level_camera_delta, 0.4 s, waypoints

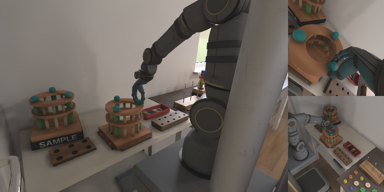R -12 272 679, 13 98 -17, -59 21 78, 31, tips 13 18 104, 20 61 105, 6 61 105. Base. Camera 442, 1 34 94, 100 -3 0

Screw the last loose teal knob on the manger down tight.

R499500500501391500499t500500500i500500500m500500500 B501500500
